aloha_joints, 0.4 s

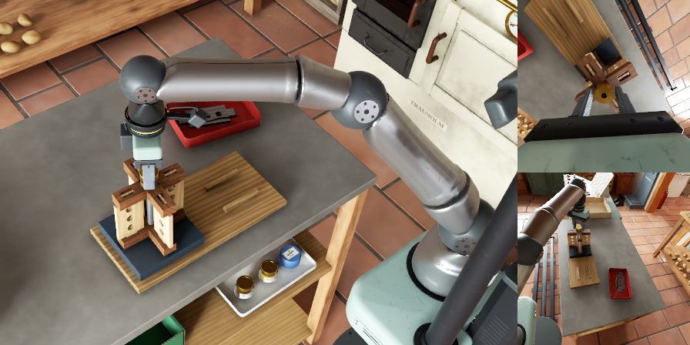R joints -37 41 30 51 -19 92 1, 436 483 216, 0 0 -100, -86 51 0, 43. Torso joints 371. Base. Camera -283 911 1183, 47 -46 -75, -62 -78 9
[-0.646, 0.711, 0.527, 0.886, -0.334, 1.614, 0.011, 0.39, 0.371, 0.000, 0.000, 0.000]

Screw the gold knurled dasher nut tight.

[-0.635, 0.715, 0.554, 0.888, -0.351, 1.615, -0.150, 0.39, 0.371, 0.000, 0.000, 0.000]
